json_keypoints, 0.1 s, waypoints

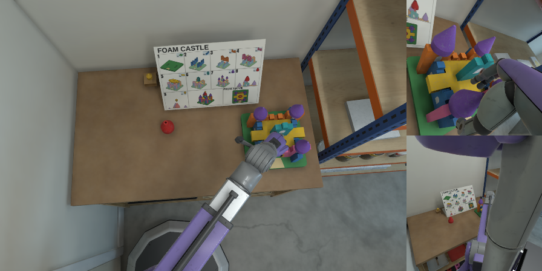R 337 -596 1005, -2 0 -100, 31 -95 -1, 65, tips 15 7 122, 24 87 123, 6 87 123, -8 31 76, -18 31 67. Base. Camera 212 -282 2004, 25 -12 -96, -44 -90 0
{"arm": {"points": [339.0, -595.8, 1125.0, 323.3, -555.4, 1005.3, 350.0, -636.0, 1004.7], "thumb": [15.3, 7.3, 122.3], "index": [23.8, 87.1, 123.1], "middle": [6.2, 87.3, 123.4], "ring": [-8.3, 31.1, 75.9], "little": [-17.9, 31.4, 67.1]}, "base": [0.0, 0.0, 0.000]}

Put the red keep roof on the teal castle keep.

{"arm": {"points": [341.4, -594.0, 1146.4, 325.5, -552.9, 1026.7, 352.7, -634.8, 1026.1], "thumb": [15.4, 7.4, 122.4], "index": [23.7, 87.0, 123.1], "middle": [6.2, 87.5, 123.4], "ring": [-8.2, 31.7, 78.1], "little": [-17.9, 32.3, 71.0]}, "base": [0.2, 0.5, 0.000]}
